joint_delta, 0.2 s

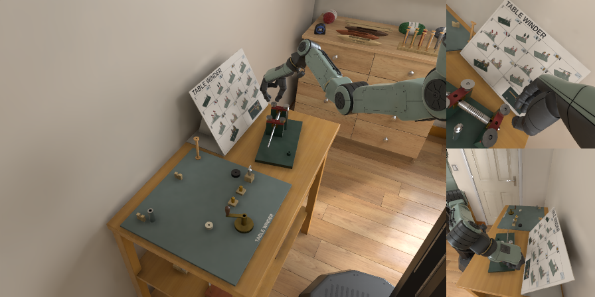R joints 56 50 48 31 -79 -60, 581 -535 114, -1 0 -100, 100 5 -1, 18, tips 20 38 149, 30 74 150, 8 75 150, -13 49 79. Torso joints 673. Base. Camera 331 762 976, 27 -70 -66, -94 -34 -2

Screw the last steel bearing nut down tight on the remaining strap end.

R499497505499501501501t501500500i500500500m500500500r500500500
